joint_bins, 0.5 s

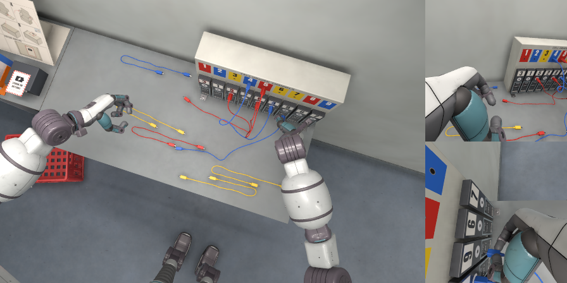R joints 53 25 -52 86 34 -79 155, 814 -66 127, 53 60 -60, 1 -72 -70, 1, tips 25 41 133, 27 69 136, 9 56 78. L joints -11 70 15 114 82 -48 39, 552 434 266, 7 -60 -80, -98 -20 7, 13, tips 24 -34 134, 26 -82 135, 9 -54 93. Torso joints 566. Base. Camera 463 57 1286, 14 7 -99, 43 -90 -1

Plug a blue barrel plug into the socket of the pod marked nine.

131 125 129 119 129 133 122 0 128 128 128 128 128 128 128 128 128 128 128 128 128 128 128 128 28 128 128 128 128 128 128 128 128 128 128 128 128 128
